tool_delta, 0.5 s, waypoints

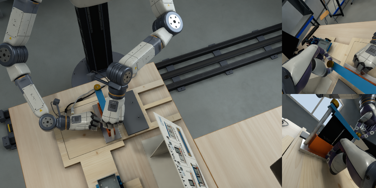R -153 1302 587, 66 75 7, 75 -66 9, 0, tips 21 44 80, 17 48 124, 6 44 74, -10 40 66, -23 39 60. L -93 1145 519, -1 100 0, 22 0 98, 10, tips 8 -28 124, 20 -61 125, 6 -45 70, -10 -42 62, -22 -41 56. Camera 1340, 2 87 49, 100 -2 0

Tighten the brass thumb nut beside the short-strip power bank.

R501490508502500500500t500500500i503485493m500500500r500500500l500500500 L498498501500499500490t493495500i508505500m500500500r500500499l500500500
